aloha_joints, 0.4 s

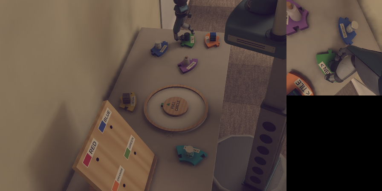R joints 20 76 82 22 -60, 497 -185 917, -47 -38 -80, 62 51 -60, 38, tips 15 13 124, 22 65 96, 5 68 101. Torso joints 935. Base. Camera -274 1238 2039, 45 -56 -70, -83 -55 -9
[0.356, 1.320, 1.439, 0.386, -1.042, 0.40, 0.015, 0.013, 0.124, 0.022, 0.065, 0.096, 0.005, 0.068, 0.101, 0.935, 0.000, 0.000, 0.000]

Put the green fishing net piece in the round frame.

[0.357, 1.319, 1.439, 0.386, -1.043, 0.26, 0.014, 0.028, 0.123, 0.023, 0.065, 0.096, 0.005, 0.067, 0.101, 0.935, 0.000, 0.000, -0.001]
